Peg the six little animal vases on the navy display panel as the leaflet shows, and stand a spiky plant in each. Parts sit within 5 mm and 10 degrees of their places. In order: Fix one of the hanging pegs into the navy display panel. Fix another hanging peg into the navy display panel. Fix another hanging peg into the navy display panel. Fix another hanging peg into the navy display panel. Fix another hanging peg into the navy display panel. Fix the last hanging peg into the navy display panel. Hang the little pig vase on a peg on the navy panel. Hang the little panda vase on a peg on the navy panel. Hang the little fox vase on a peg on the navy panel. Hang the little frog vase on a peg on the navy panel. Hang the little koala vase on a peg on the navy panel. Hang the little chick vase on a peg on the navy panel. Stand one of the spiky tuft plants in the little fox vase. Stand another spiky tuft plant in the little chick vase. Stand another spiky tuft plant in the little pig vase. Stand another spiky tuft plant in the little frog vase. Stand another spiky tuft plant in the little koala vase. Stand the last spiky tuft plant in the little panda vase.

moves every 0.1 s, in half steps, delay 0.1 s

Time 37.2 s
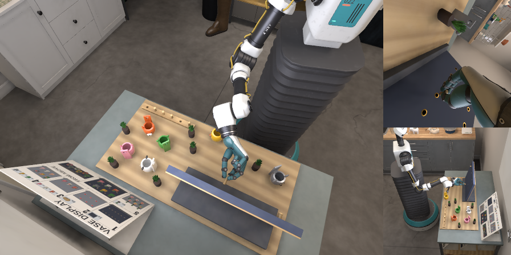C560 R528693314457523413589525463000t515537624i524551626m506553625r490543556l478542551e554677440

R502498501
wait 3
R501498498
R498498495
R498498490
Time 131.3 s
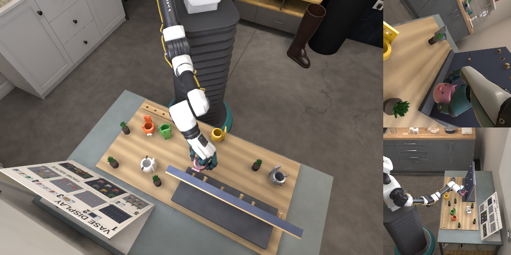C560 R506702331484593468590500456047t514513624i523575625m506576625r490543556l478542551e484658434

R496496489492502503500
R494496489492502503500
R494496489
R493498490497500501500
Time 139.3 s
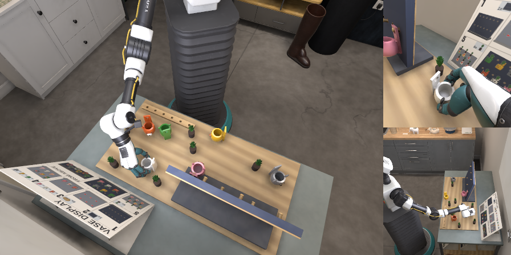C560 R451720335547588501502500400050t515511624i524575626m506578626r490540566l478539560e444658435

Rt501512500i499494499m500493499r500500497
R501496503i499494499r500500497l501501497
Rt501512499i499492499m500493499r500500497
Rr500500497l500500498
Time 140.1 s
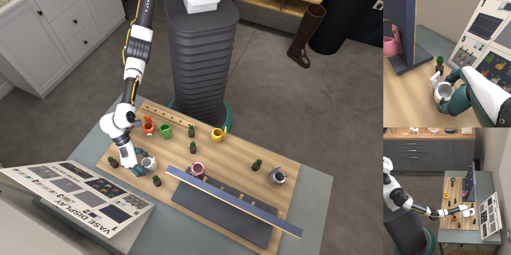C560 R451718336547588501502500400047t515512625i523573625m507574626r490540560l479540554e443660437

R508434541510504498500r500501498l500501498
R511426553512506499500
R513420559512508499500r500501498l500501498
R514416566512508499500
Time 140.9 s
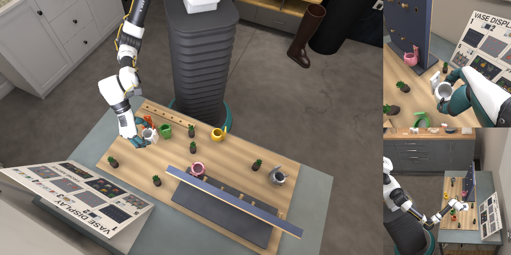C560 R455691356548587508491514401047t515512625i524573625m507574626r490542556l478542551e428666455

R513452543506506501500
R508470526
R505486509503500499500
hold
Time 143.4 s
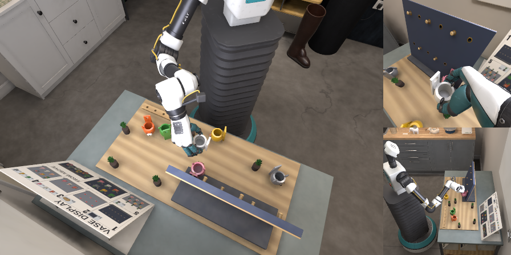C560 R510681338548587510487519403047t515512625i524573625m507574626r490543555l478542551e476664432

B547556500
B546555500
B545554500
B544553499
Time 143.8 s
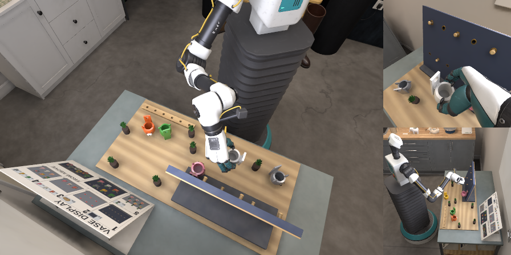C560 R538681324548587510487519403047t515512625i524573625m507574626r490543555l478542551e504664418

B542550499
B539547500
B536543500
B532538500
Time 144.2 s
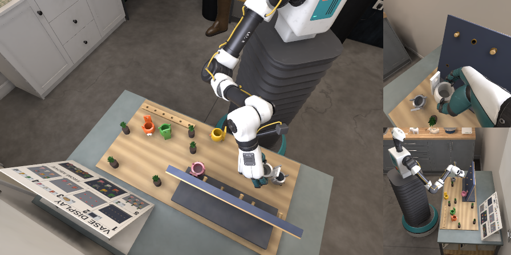C560 R562682312548587510487519403047t515512625i524573625m507574626r490543555l478542551e527664406

B529534500
B524529500
B519523500
B515518500
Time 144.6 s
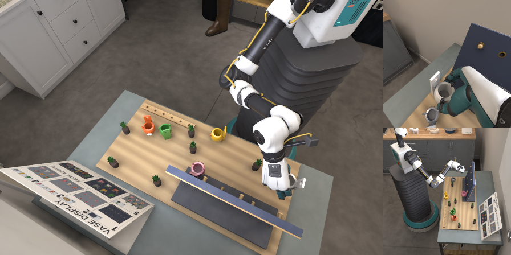C560 R576682304548587510487519403047t515512625i524573625m507574626r490543555l478542551e541664399

B510511500
B504505500
hold
hold
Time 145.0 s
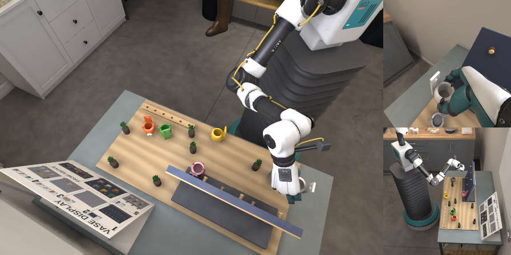C560 R580682303548587510487519403047t515512625i524573625m507574626r490543555l478542551e545664397

hold
hold
hold
hold
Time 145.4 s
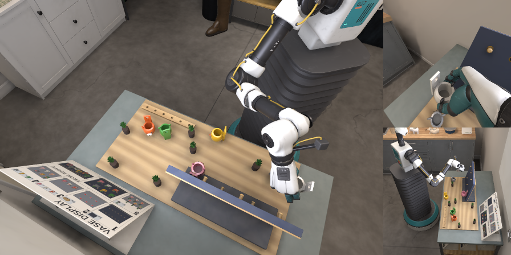C560 R580682303548587510487519403047t515512625i524573625m507574626r490543555l478542551e546664397

hold
hold
hold
hold
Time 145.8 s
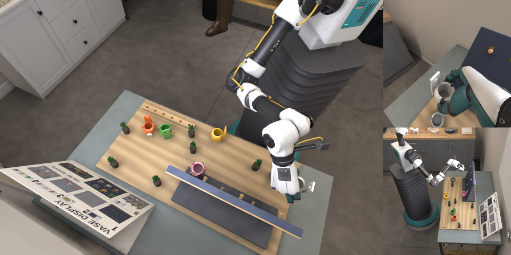C560 R580681303548587510487519403047t515512625i524573625m507574626r490543555l478542551e546664397

R494500504501510503500
R482504505503520503500
R473508507504528506500
R467510509506532507500
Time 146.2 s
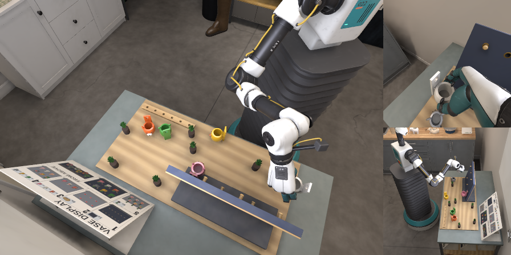C560 R576683303547588506474520405047t515512625i524573625m507574626r490543555l478542551e545665399

R465512510506534507500
R464512512507536508500
R464512512505536509500
R465512515505536509500
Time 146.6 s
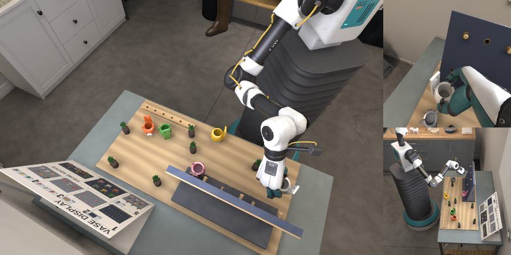C560 R568686305543590498450522416047t515512625i524573625m507574626r490543555l478542551e545666402

R462512516506536507500
R462512516504536506500
R462514516503536508500
R464512517503536508500
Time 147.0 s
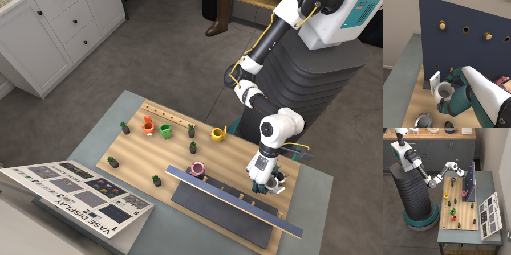C560 R560689308538592491431522431047t515512625i524573625m507574626r490543555l478542551e545667405

R464512517504536506500
R463514518506538507500
R463512518503538508500
R463512518503536508500
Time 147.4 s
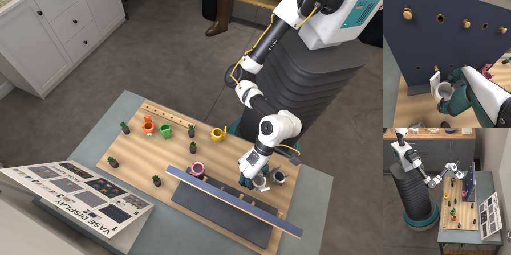C560 R551693311529594483413519455047t515512625i524573625m507574626r490543555l478542551e546669407

R462512520503536508500
R465512519503536508500
R465512519503536508500
R465512519501536507500
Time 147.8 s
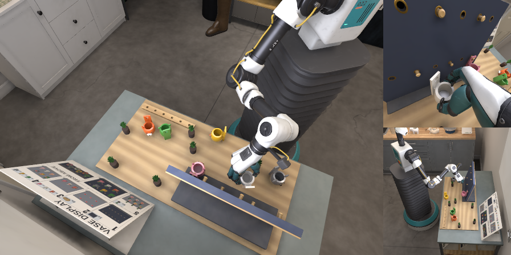C560 R542697315519596479403515480047t515512625i524573625m507574626r490543555l478542551e548670408

R467512520501538507500
R469510521500538509500t501513499i499494499m499493498
R469510521502536510500
R472510518501534507500
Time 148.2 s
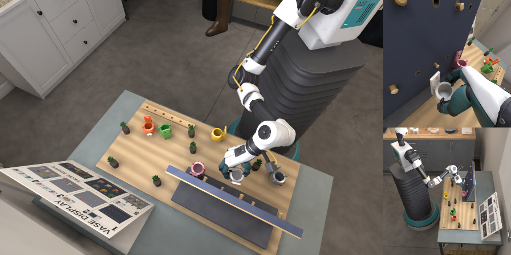C560 R535700319508597476401509507047t515512625i524573625m506574625r490543555l478542551e550671407

R478508505500526504500
R483506494500518504500
R490502493
hold
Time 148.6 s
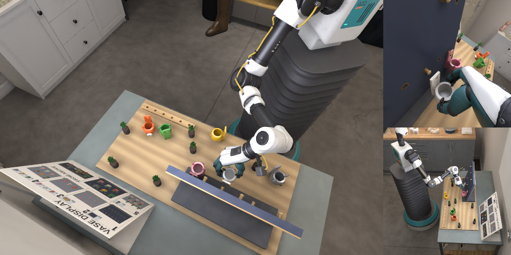C560 R530702319502597476402507521047t515512625i524573625m506574625r490543555l478542551e552672405

hold
R502494501500500500500
hold
hold
R497496497
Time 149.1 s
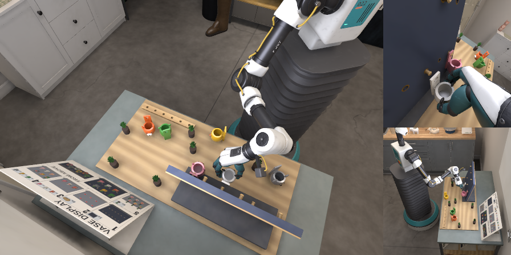C560 R530702319501597476402507521047t515512625i524573625m506574625r490543555l478542551e552671404

R492498490498500499500
R491498485496500498500
R493498486
R494498489
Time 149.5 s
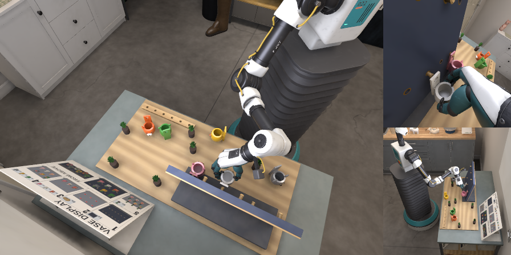C560 R529702317502597475402508521047t515512625i524573625m506574625r490543555l478542551e552671403

R494498489499500502500t500513499
R496500489
R499500493
R500500496
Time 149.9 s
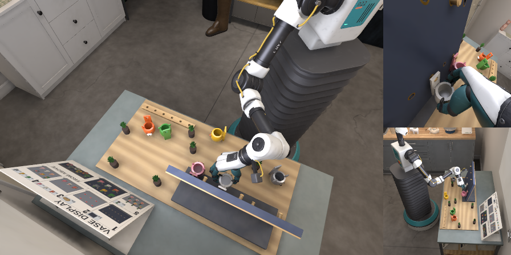C560 R527703314502597475402507521047t515512625i524573625m506574625r490543555l478542551e553670401

R501500498
R501500498
R501498498
hold
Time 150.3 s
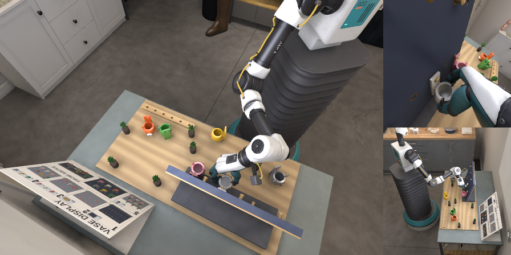C560 R527704313502597475402507521047t515512625i524573625m506574625r490543555l478542551e553670400

hold
hold
hold
hold
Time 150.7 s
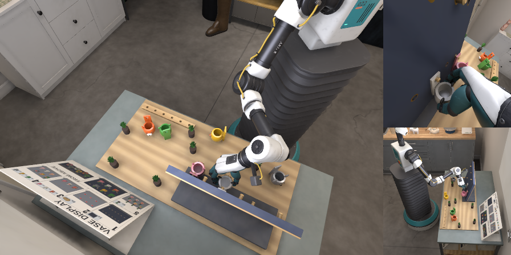C560 R527704313502597474402507521047t515512625i524573625m506574625r490543555l478542551e553670400

hold
R501498503t500507500i500497500m500497499
Rt501500500i500499500m500499500
Rt500498500i500502500m500502500
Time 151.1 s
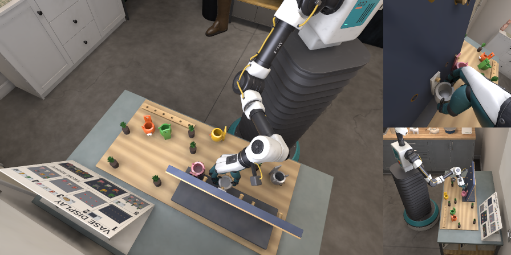C560 R527704313502597474402507521048t515511625i524574626m506574625r490543555l478542551e553670400

R502498501t500496500i500505500m500504500
Rt500491500i500514500m500514500r500499502l500499501
Rt500482499i500522500m500522500r500498506l500500503
Rt500488499m500517499r500499504l500499503
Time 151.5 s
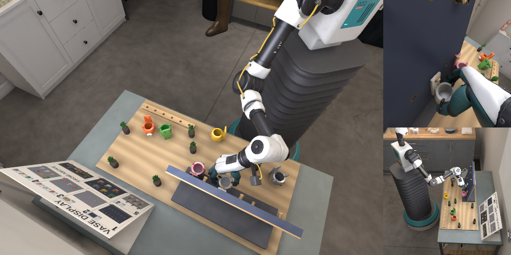C560 R527704313502597474402507521066t515504625i524584626m506585626r490542557l478541552e553670400

Rt500496499m500508499r500499503l501498506
R503496503r500499505
R509492515l500500503
R515486529r500501503l500500502
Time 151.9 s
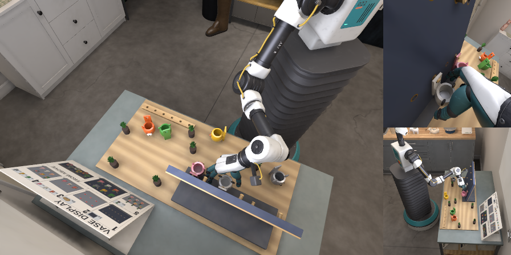C560 R527704313502597474402507521087t515496624i524598626m506597625r490540562l478539557e553670400

R523482546r500500502
R526478554500498500500r500500501
R518468543505488502500
R506456525511476505500
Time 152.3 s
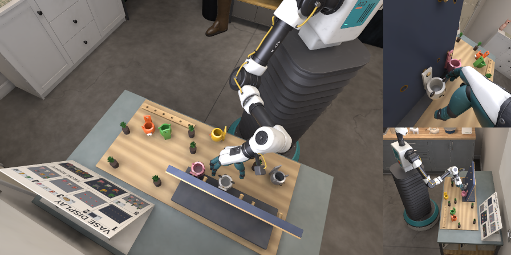C560 R531701322502597475402507519086t515496624i524598626m506597625r490540566l478539559e549671409

R502452510515468507500
R504454500514466504500
R505456494511466505500
R506456492511468505500
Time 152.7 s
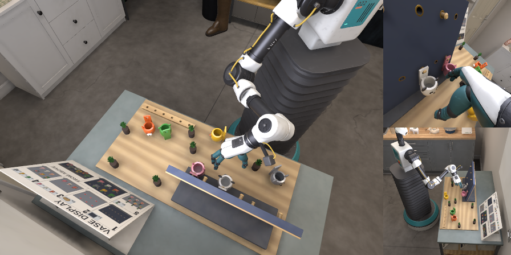C560 R532692324503599484400502498086t515496624i524598626m506597625r490540566l478539559e543667409

R508456493511468505500
R510456492511472505500
R509470495507482503500
hold
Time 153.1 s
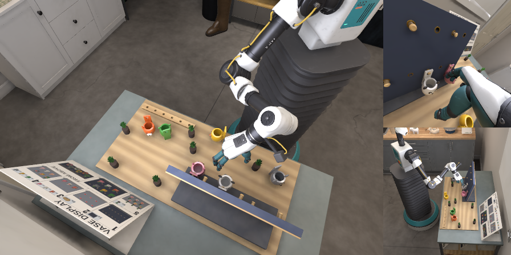C560 R533683323502600492403500477086t515496624i524598626m506597625r490540566l478539559e540665406

hold
hold
B500500499
B498497492
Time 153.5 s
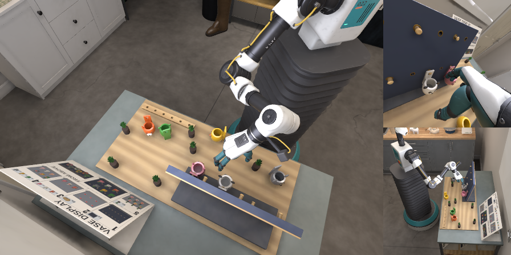C560 R533683323502600493403500475086t515496624i524598626m506597625r490540566l478539559e540664407

B496492478
B492486462
B489482448
B487478438
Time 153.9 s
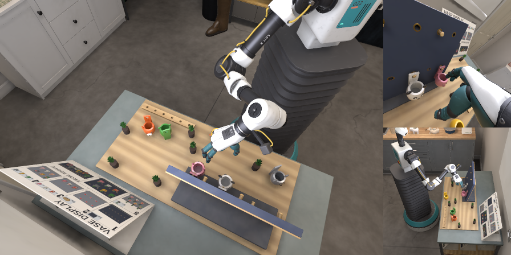C560 R516683335501600493401500486086t515496624i524598626m506597625r490540566l478539559e531664418

B485476432
B484475429
B485476431
B487478436
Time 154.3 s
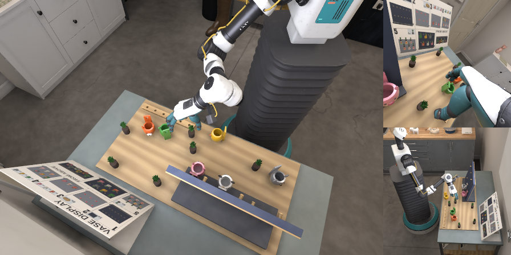C560 R484683367500600492400500506086t515496624i524598626m506597625r490540566l478539559e517664444

B489481447
B492485459
B495491474
B498497489
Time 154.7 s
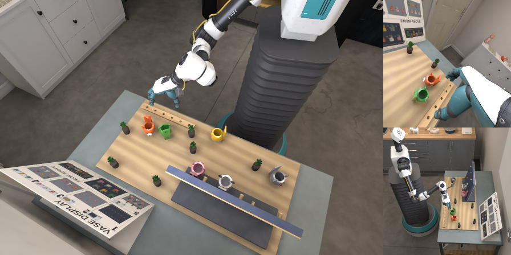C560 R469683388499600492402500518086t515496624i524598626m506597625r490540566l478539559e511665459

hold
hold
hold
hold
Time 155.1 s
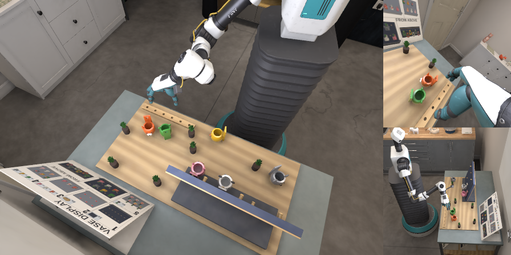C560 R469683389498600493402500519086t515496624i524598626m506597625r490540566l478539559e511665461

hold
hold
hold
hold
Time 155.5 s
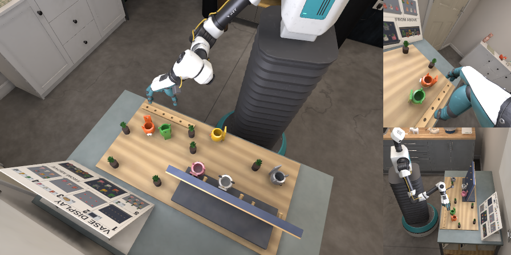C560 R468683389498600493402500519086t515496624i524598626m506597625r490540566l478539559e510664461

R499502493505490502500
R493510490509480504500
R489516486514472504500
R490516484515468505500
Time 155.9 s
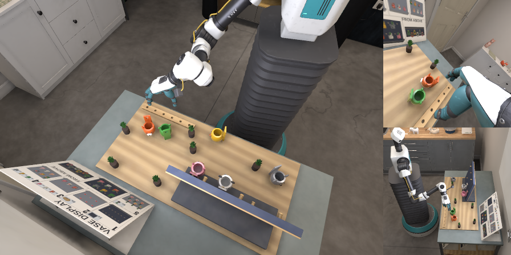C560 R467685387497600498400497507086t515496624i524598626m506597625r490540566l478539559e512666460

R489516482515468507500
R490518482515468507500
R491518481515468507500
R491516481515468507500
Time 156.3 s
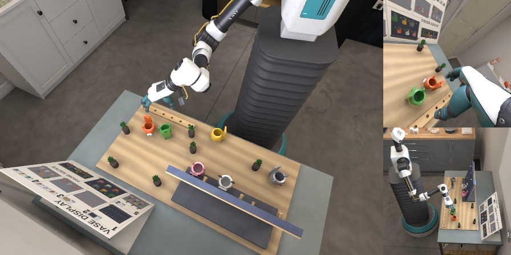C560 R464690384492599509402494483086t515496624i524598626m506597625r490540566l478539559e514668458

R492518483516468507500
R492518483516468507500
R491518481515468507500
R491518481515468507500
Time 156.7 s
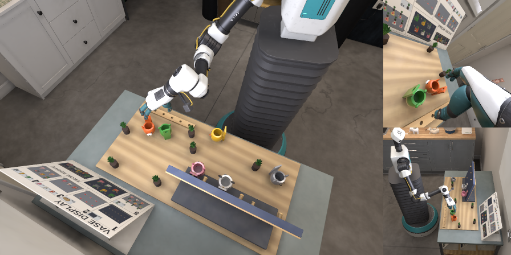C560 R462693381486598517408493463086t515496624i524598626m506597625r490540566l478539559e516669456

R493518481516468507500
R493518481516468507500
R493520481516470507500
R493520481516470509500
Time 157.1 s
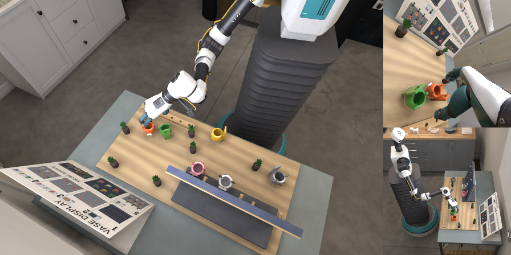C560 R459698377475594525421495439086t515496624i524598626m506597625r490540566l478539559e519670453

R495518482516468509500
R496518485515470507500
R493520490511476505500
R493520497507484503500
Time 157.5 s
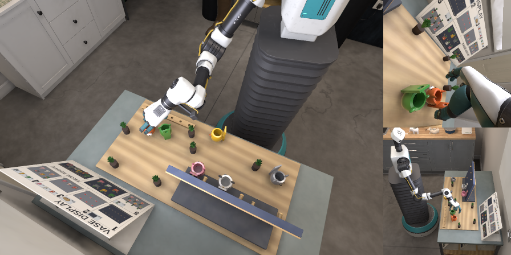C560 R457702374466590529434499425086t515496624i524598626m506597625r490540566l478539559e521671451

R497512501505492502500
hold
R502496501
R502496501497500501500
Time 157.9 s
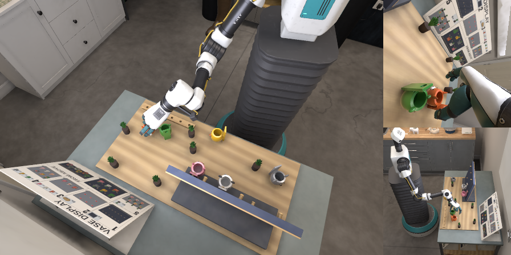C560 R456705374463588530438501422086t515496624i524598626m506597625r490540566l478539559e521671451

hold
hold
R490520507t500507500i500496499m500494500
R480544515
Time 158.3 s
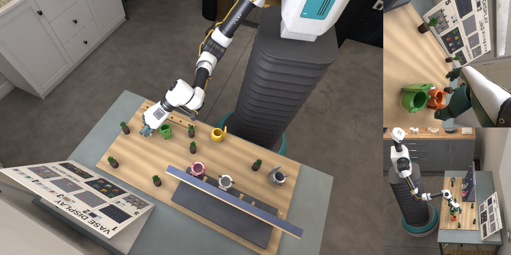C560 R456705374463588528438499421086t515496624i524597626m506597625r490540566l478539559e521671451

R478554521t500506500i500496500m500495500
R480548520t500506500i500493500m500495500
R484538515t500506500m500495500
R489528510t500506500i500494500m500495500
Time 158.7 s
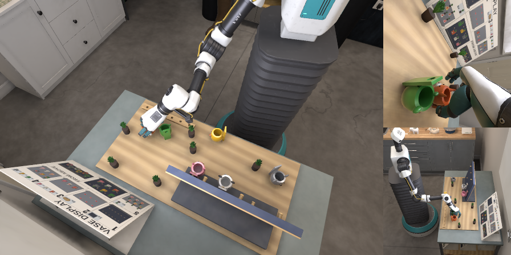C560 R450717378463588529438500422066t515507624i524588625m506588625r490540566l478539559e521672454

R495516506t500506500i500494500m500495500
R498510504t500505500i500494500m500495500
R499502502t500504500i500494500m500495500
Rt500504500i500495500m500495500
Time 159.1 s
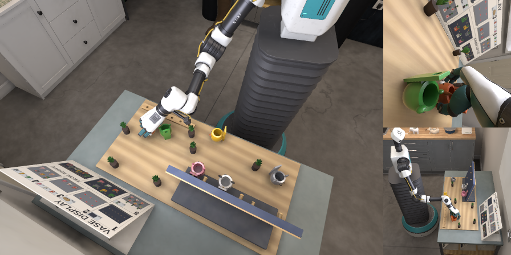C560 R449720379463588529438500422054t515512624i524581625m506582625r490540566l478539559e521672454

Rt500499500i500495500m500495500
Ri500495500m500495500
Ri500501500m500495500
Ri500502500m500495500
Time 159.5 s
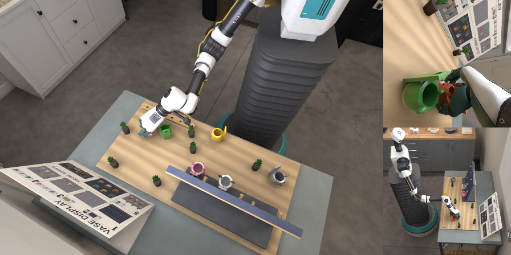C560 R449720379463588529438500422051t515511624i524577625m506577625r490540566l478539559e521672454

Rt500504500i500499500m500499500l501500500
Rt500509500i500495500m500498499r500500499l501500499
Rt501513499i500493499m500496498r500500497l501500497
hold
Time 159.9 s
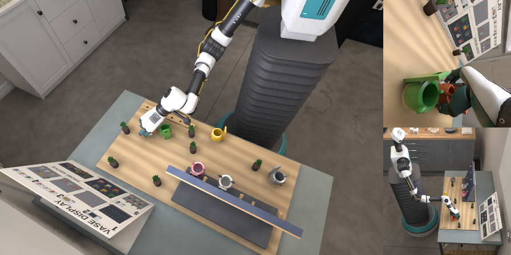C560 R449720379463588529438500422048t515513624i524576625m506576625r490540564l479539558e521672454

Rt501512499i499494500m500493499r500500497l501500497
Ri499494500r500500497
Rl500500498
R502492501t501512499r500500497l500500498
R502488501502496501500
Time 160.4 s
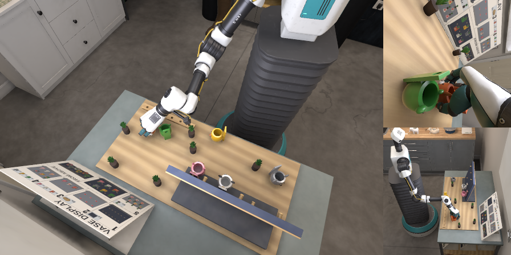C560 R449720379463588529438500422047t515513624i523575626m506575625r490540561l479540555e521672454

R504486502502486501500r500501497l500501498
R505486502500474500500
R505490502500462500500
R505492504500454500500t500512499r500501499l500501499
